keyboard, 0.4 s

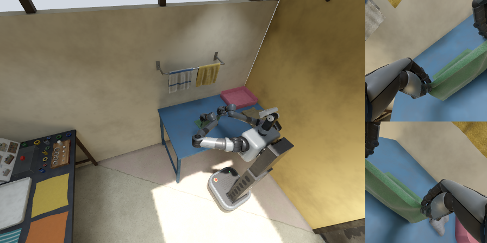R 479 1301 1263, -3 100 6, -56 -7 82, 0, tips 18 40 123, 24 57 124, 6 57 125, -13 49 121. L 294 1298 1155, -3 100 6, 44 7 -89, 0, tips 18 -40 123, 24 -57 125, 6 -57 124, -13 -51 121. Base. Camera 1469, 3 75 66, 100 -5 0

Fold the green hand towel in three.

R> d5 f20 s9 L> d5 f21 s7
